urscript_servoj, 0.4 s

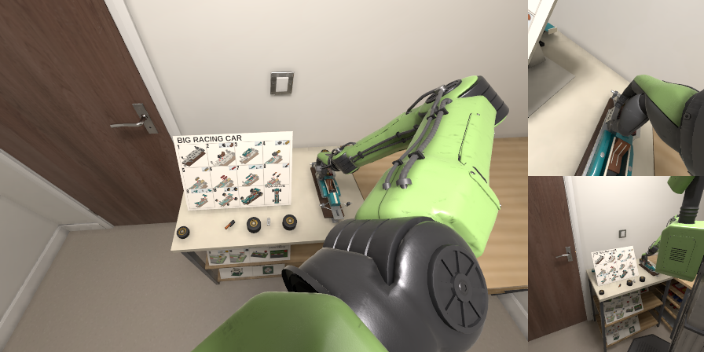R joints -60 100 96 -26 128, 375 -551 71, 2 -1 -100, 83 -55 2, 13, tips 15 28 124, 15 68 125, 6 45 63, -11 43 56. Torso joints 766. Base. Head -38 52. Camera 109 -46 714, 49 -38 -79, -61 -79 0
servoj([-1.0552, 1.7447, 1.6749, -0.4549, 2.2408])
rq_move(219)
set_thumb([0.015, 0.028, 0.124])
set_index([0.015, 0.068, 0.125])
set_middle([0.006, 0.045, 0.063])
set_ring([-0.011, 0.043, 0.056])
set_torso([0.766])
set_base([0.000, 0.000, 0.0000])
set_head([-0.6619, 0.9085])

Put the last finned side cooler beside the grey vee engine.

servoj([-1.0552, 1.7450, 1.6739, -0.4539, 2.2410])
rq_move(255)
set_thumb([0.019, 0.067, 0.106])
set_index([0.023, 0.028, 0.105])
set_torso([0.763])
